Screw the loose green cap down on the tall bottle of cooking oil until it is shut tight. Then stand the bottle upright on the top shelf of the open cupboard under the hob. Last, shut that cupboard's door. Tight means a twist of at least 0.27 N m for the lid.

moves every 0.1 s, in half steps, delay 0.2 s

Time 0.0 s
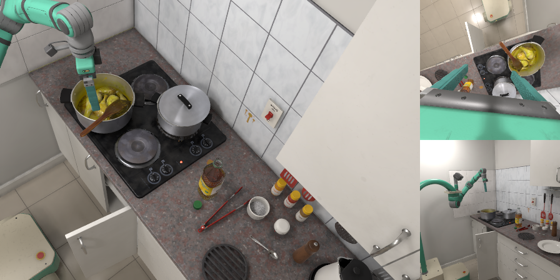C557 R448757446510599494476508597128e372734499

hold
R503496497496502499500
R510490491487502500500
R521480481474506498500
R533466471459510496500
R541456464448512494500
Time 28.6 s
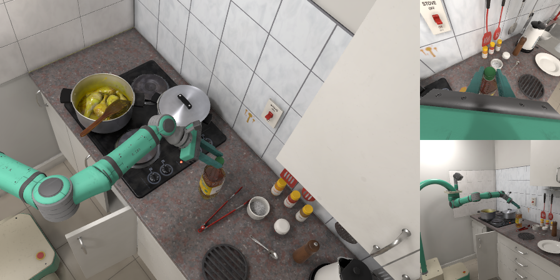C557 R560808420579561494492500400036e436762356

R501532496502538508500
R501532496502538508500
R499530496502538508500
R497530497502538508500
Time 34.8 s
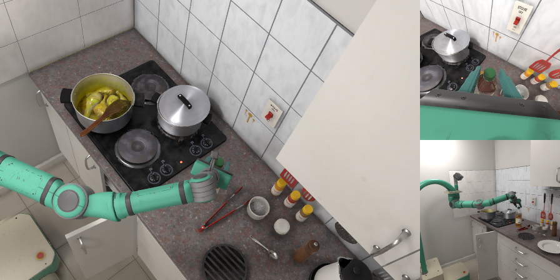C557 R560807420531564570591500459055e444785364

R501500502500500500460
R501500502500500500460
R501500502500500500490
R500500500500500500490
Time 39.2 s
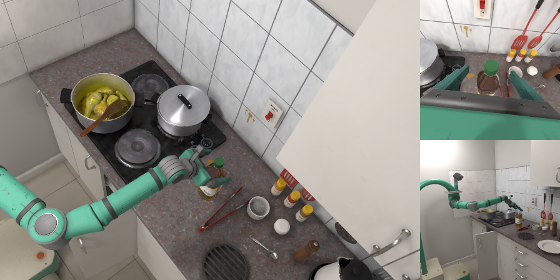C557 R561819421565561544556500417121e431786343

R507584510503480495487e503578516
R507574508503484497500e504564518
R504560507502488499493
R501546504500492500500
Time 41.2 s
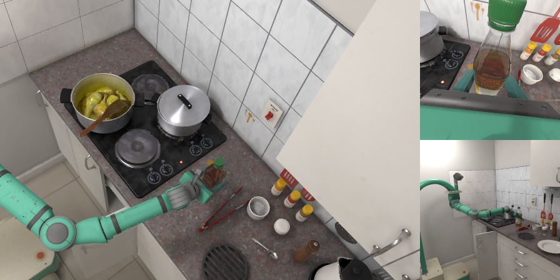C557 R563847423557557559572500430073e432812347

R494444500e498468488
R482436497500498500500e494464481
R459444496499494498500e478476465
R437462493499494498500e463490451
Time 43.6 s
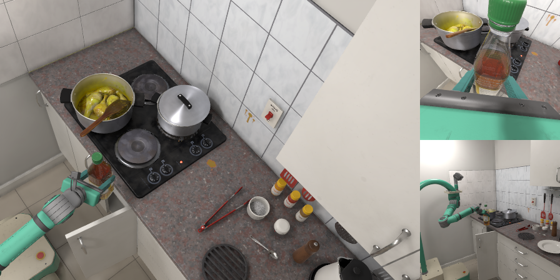C557 R454836414533558575592499460072e356821305

R475594514501512502500e445560524
R486598515501514502500e452560528
R490598516500514500500e456560533
R492600515500514500500e455562538
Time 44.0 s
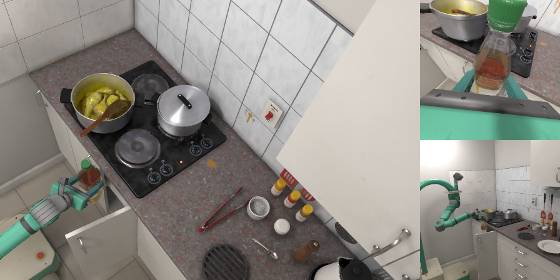C557 R443857417538557573589500454072e340834309

R494600513499514503500
R493600511499514503500
R493600511501512502500
R494600508501510502500
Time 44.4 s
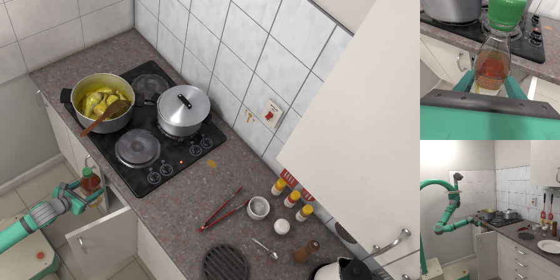C557 R442877420545557569584500446072e329848318

R496600506499510503500
R497602505498510501500e487516517
R497602503500508500500
R498600501501508502500e504510507
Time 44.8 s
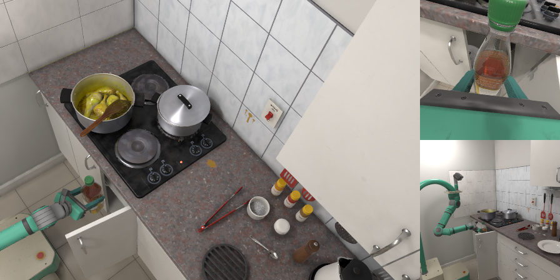C557 R441903423551557564578500437072e321858327

R504598505499508503500e516518510
R511594515499508503500
R532576534500506500500
R553552552500504500500e551562553
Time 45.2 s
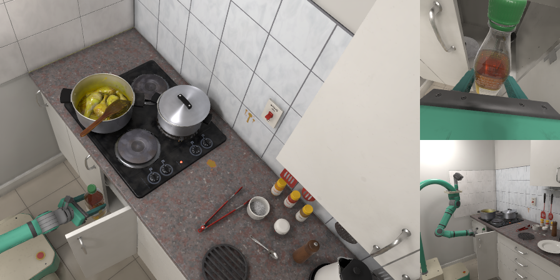C557 R441926424555557561574500433072e322862330

R567524565e567558552
R573504571
R576496572
R575494570e561554577
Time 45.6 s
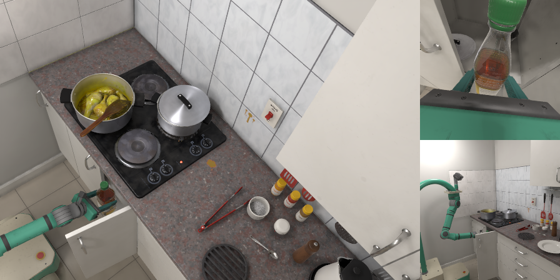C557 R454937436556558559572500431072e332874340

R566494563
R555496554
R539502536
R526506521
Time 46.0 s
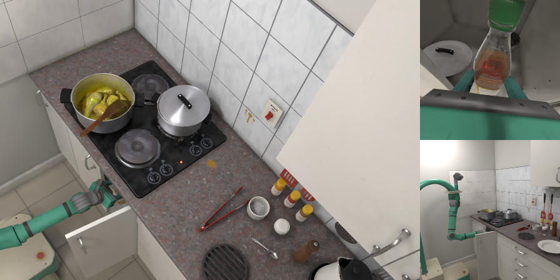C557 R469938451556558559573500431072e346885356

R514508510e507510521
R506510506
R502512499
R502512499
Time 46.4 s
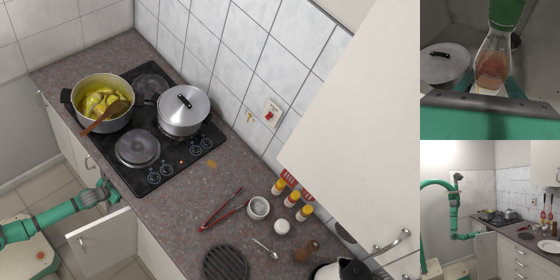C557 R474940456557557559572500431071e351889364

hold
hold
R500496500500500500500
hold
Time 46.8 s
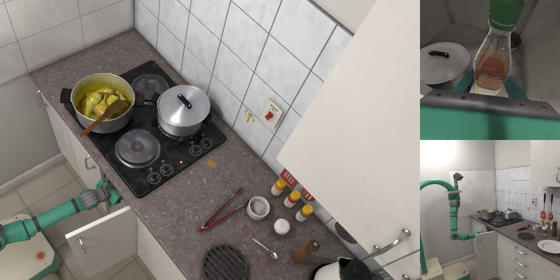C557 R474942456557557560572500431071e352889364

hold
hold
hold
R500500500500500500539
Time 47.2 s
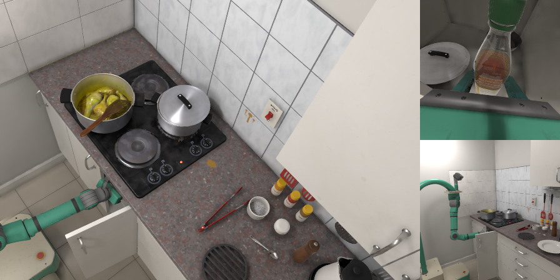C557 R474942456557557559572500431071e352889364

hold
hold
hold
hold
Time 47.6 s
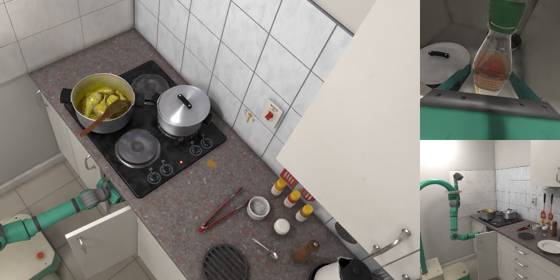C557 R474941456557557559572500431110e352889364

hold
hold
hold
hold
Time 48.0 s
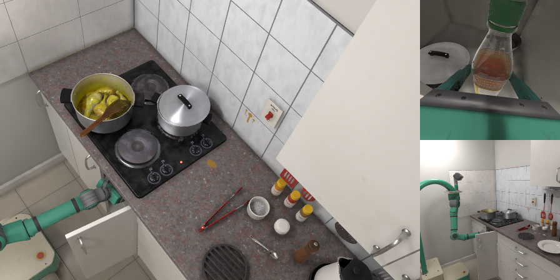C557 R474941456557557559572500431110e352889364

R487504487
R474506473
R459502457
R445496446e454468441
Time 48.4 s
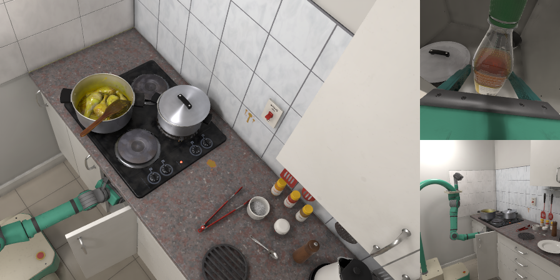C557 R472942454557557559572500431110e351889363

R434492433
R431486430500500500492
R431470436499498503500e445444427
R432450446499496503486e446442436
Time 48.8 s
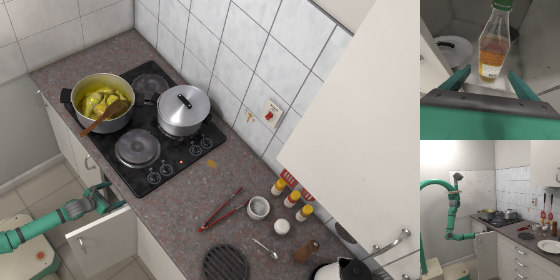C557 R460941441557557559572500430106e341882350

R440428463499496503500
R448414477499496503487
R455408483499494503500e468452460
R457406482499494503486e471452461
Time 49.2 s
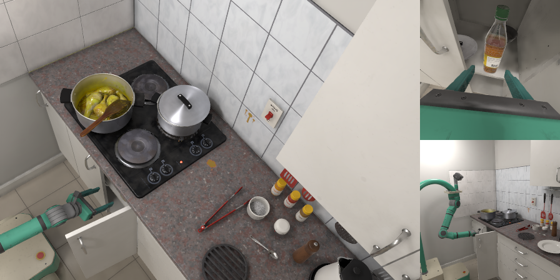C557 R446928431556559559573500432076e328870337

R458406482498494501500e474448460
R461406477498496501485e478442457
R468408466499496503500e482432451
R478414450499496503486e487418445
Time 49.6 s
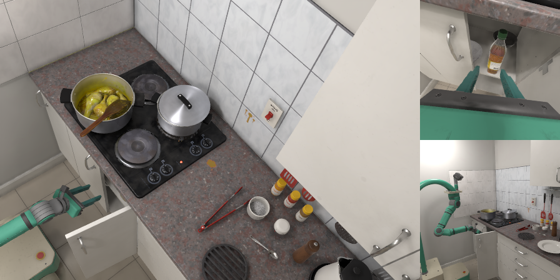C557 R436908426553560560575500434048e321859328

R488422437
R499430425498500501488
R507438416
R512442414501500502488e493386458
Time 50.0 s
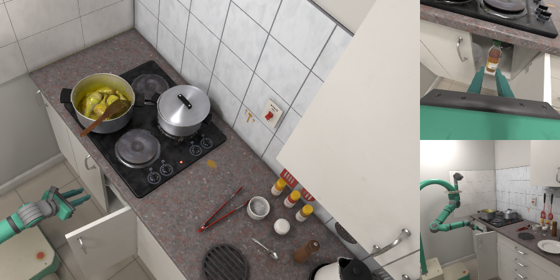C557 R432891416551562560576500435033e317842317

R515444411501500502500e490394470
R517448408498500501493e486412482
R523460409498494501500e491444490
R531472408500488500500e504480494
